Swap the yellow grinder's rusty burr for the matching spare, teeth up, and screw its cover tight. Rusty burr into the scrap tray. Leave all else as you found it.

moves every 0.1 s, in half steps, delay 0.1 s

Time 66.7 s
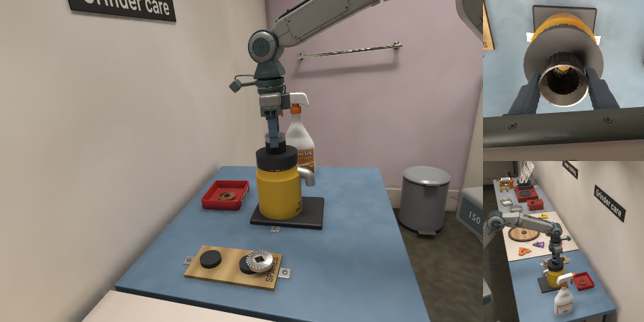C521 R514555426500600501510499599055e592475391

R500500500496390500500
R501498498497382501500
R500500500497380501500
R500500500497380501500e510502530
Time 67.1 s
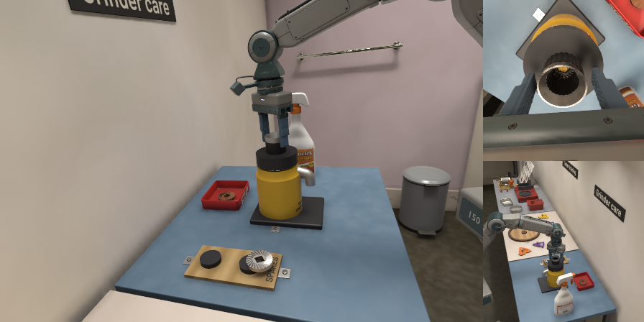C521 R514556426500600500439500579067e593475395

R500500500497380501500
R502500501499380502500
R501500498499382502500
R500500500497382501500
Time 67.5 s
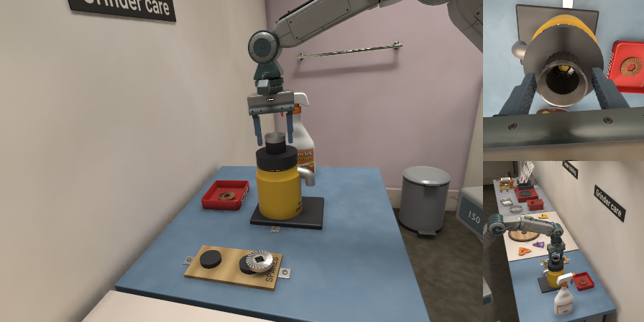C521 R514556426500600500400500502067e595475401

R499500502497380501500e510508530
R500500500497380501500
R501498498499380502500
R500498500499380502500
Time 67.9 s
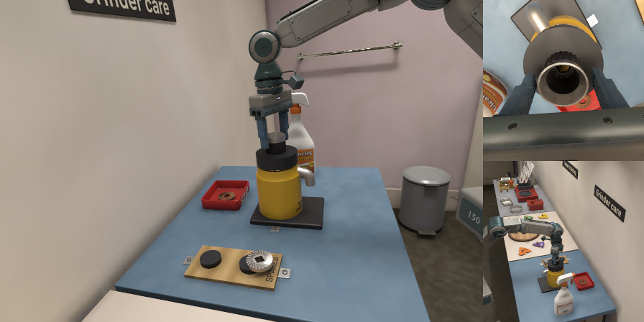C521 R514556426500600500436500423067e597477406

R500500500497382501500e508510531
R500500500497382501500
R500500500499380502500
R500500500499380502500
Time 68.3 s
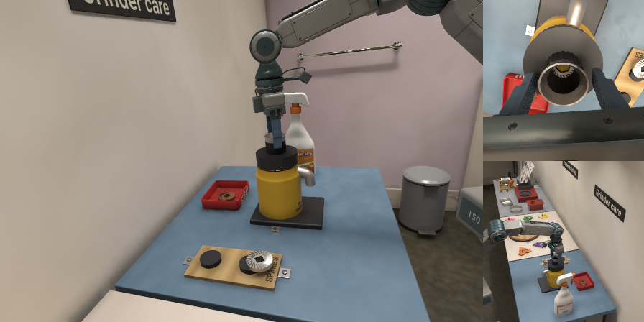C521 R514556425500600500520500402067e599478412

R500498500499382502500e507518533
R499500502498382499500
R502500501498380499500
R501500498499380502500
